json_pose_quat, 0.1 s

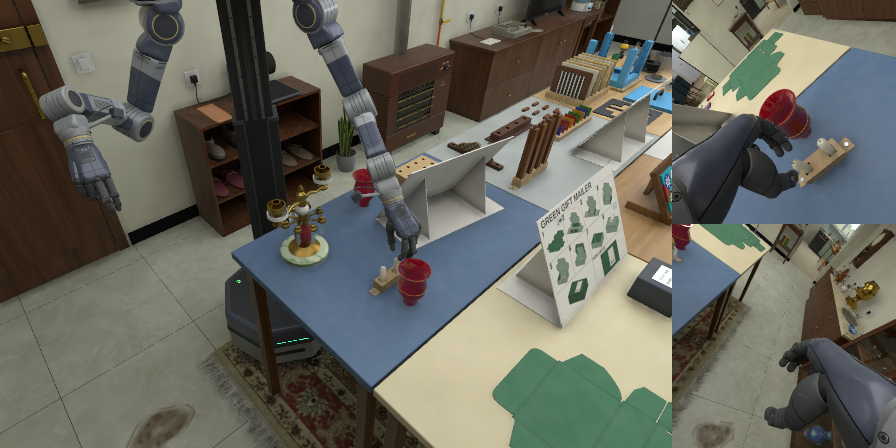R 435 -387 307, 1 1 -100, 93 38 1, 60, tips 15 9 124, 24 84 125, 6 84 125, -10 40 66, -21 39 59. L 549 321 106, 0 0 -100, -92 -38 0, 26, tips 15 -26 125, 24 -67 125, 6 -67 125, -10 -40 66, -22 -39 59. Base. Camera 1386 -27 917, -76 16 -63, 20 98 0
{"right": {"position": [0.435, -0.387, 0.307], "rotation": [0.003, 0.557, 0.830, 0.006], "gripper": 0.060, "thumb": [0.015, 0.009, 0.124], "index": [0.024, 0.084, 0.125], "middle": [0.006, 0.084, 0.125], "ring": [-0.010, 0.040, 0.066], "little": [-0.021, 0.039, 0.059]}, "left": {"position": [0.549, 0.321, 0.106], "rotation": [0.002, 0.831, -0.556, -0.001], "gripper": 0.026, "thumb": [0.015, -0.026, 0.125], "index": [0.024, -0.067, 0.125], "middle": [0.006, -0.067, 0.125], "ring": [-0.010, -0.040, 0.066], "little": [-0.022, -0.039, 0.059]}, "base": [0.000, 0.000, 0.000]}

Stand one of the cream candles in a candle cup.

{"right": {"rotation": [0.002, 0.557, 0.830, 0.006], "index": [0.023, 0.084, 0.125], "middle": [0.006, 0.085, 0.125], "ring": [-0.010, 0.041, 0.065]}, "left": {"position": [0.549, 0.321, 0.080], "thumb": [0.015, -0.027, 0.125], "ring": [-0.010, -0.040, 0.067], "little": [-0.021, -0.039, 0.059]}}
